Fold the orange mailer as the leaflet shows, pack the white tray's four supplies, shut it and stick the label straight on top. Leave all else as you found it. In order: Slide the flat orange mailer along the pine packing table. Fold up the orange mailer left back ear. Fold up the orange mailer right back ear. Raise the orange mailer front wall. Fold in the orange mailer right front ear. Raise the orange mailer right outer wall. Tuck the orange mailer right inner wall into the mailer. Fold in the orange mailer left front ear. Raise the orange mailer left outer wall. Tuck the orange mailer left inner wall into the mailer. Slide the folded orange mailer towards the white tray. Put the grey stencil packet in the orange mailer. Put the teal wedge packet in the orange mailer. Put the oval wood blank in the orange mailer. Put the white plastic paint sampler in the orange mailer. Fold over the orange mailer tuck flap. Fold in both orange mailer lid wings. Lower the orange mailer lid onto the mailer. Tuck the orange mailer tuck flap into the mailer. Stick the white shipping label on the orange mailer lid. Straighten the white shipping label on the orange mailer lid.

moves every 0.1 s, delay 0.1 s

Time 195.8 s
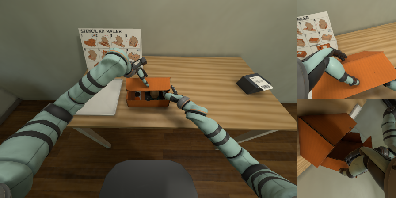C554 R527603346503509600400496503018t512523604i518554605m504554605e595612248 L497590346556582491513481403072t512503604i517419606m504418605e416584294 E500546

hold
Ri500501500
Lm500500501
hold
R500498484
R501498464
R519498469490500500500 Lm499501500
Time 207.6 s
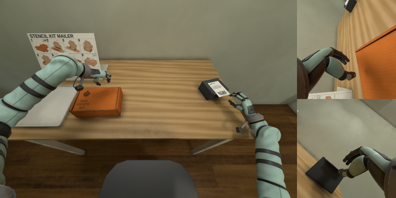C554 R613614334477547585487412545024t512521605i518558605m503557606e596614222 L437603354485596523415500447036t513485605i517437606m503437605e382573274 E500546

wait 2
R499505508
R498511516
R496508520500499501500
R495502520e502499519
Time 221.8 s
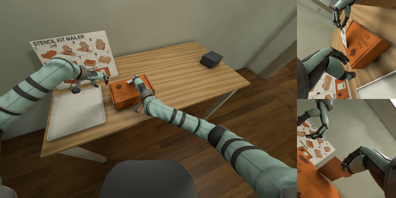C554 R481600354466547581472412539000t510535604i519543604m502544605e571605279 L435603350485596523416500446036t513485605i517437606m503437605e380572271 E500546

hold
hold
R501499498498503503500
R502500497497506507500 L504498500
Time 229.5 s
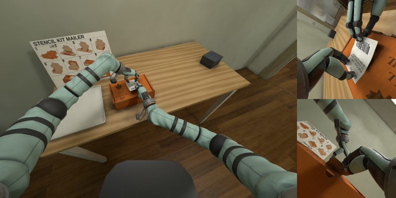C554 R483610350459547578483412544000t512533604i518544604m504544605e572610272 L473615369495598519406502466033t512483604i518438605m503436605e413579295 E500546

Rt500494500i500506500m500507500 Lt501505501
Rt501490500i500508501m500509500 Lt501506501
Rt501489500i500507501m499508500
Rt501491500i500505501
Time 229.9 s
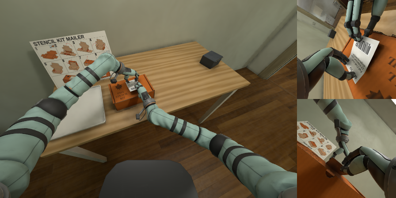C554 R483610350459547578483412544012t512526604i518550605m504551605e572610272 L473615369495598519406502466036t512484604i518436606m503436605e413579295 E500546

Rt501494500
Rt501497500
Rt501499500i500501500
R501498499t501501500 Lt501505500
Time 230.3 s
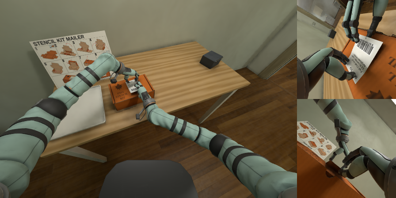C554 R483610350459547578483412544023t512519604i518554605m503555605e572610272 L473615369495598519406502466036t512485604i518436606m503436605e413579295 E500546

Rt501502500 Li500498500
Rt501503500
R501498498t501503500
R503498491t501503500
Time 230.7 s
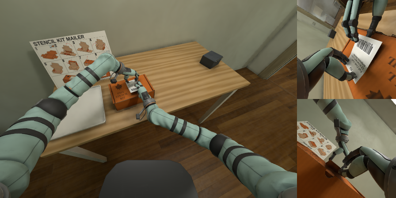C554 R483610350459547578483412544021t513521604i518554605m503555605e572610272 L473615369496598519406502466038t512487604i518436605m503436605e413579295 E500546

R507498484 Lt501503501
R509498480t500502500 Lt500502501
R507498482 L499503499t499501501
R504499489t499501500 Li501501500
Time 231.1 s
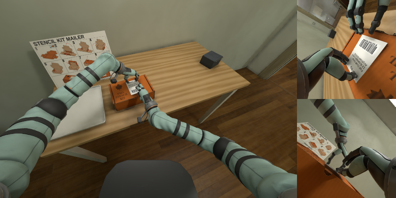C554 R486610343459547578483412544019t514523604i518554605m503555605e576612268 L473615369495598519406502466039t513487605i518434606m503436605e413579296 E500546

hold
Lt500501500
Lt499500500i500502500
hold
Lt499499500
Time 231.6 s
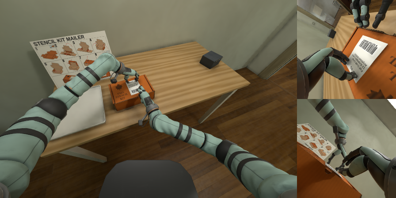C554 R487610342459547578483412544018t513524604i518554605m503555605e577612267 L473615369495598518406502466038t513487605i518435606m503436605e413579296 E500546

R500499500 Li500503500
hold
Lt499498500i499503499
R500500501
Li499503499
Lt499498499i500499500
hold
Lt499497500
R510495500499499499500 L500499500500499500500t499497500
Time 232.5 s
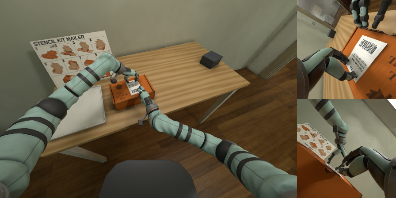C554 R487610342459547578483412544018t513524604i518554605m503555605e577612267 L473615369495598518406501466037t513486604i517437605m503436605e413579296 E500546

R528489500498496497500 L500494500500497500500
R541485500497494495500 L503491493501497499500t499498500i500499501
R545483499496494495500 L509493479t500501500
R545482498496494496500 L510500476
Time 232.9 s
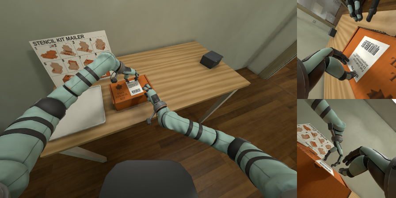C554 R499606341457553573475415546018t513524604i518554605m503555605e595602269 L474613366495598519407502463035t512483604i517436605m503436605e410579293 E500546

R544483498496494496500 L504507487
R533487500497496496500 L500509496499500500500
R515493501498498498500 L500505500
L500500500i501500500
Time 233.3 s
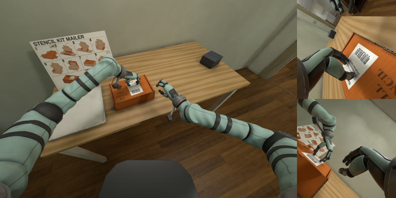C554 R515600341455559567467419549018t513524604i518554605m503555605e610589269 L476615362495598519407502463036t512485604i517436606m503436605e409581293 E500546

R500499500 L499494500t501500500
L502491492
L508492479
L509499477
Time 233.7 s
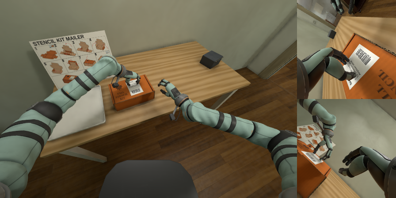C554 R516600341454559567467419549018t513524604i518554605m503555605e610588268 L477613359494598518407502463036t513485604i518436606m503436605e407580291 E500546

L504508487
L500510496
hold
L499499500
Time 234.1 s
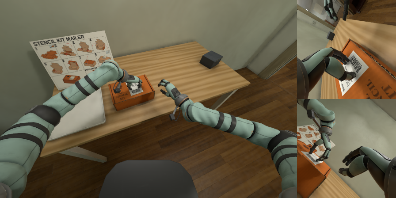C554 R516600341454559567467419549018t513524604i518554605m503555605e610589269 L479615355495598518407502463036t513485604i518437605m503436605e407582291 E500546

L499493500
L502490493e500500500
L508492479
L509500477
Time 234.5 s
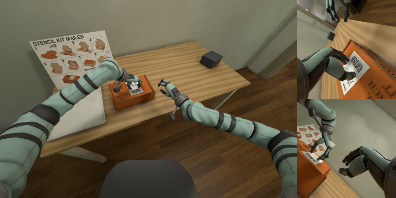C554 R516600341454559567467419549018t513524604i518554605m503555605e610588269 L480613353495598518407502463036t513485604i518436606m503436605e406582290 E500546

L505508487
L501509497
L500504500
hold
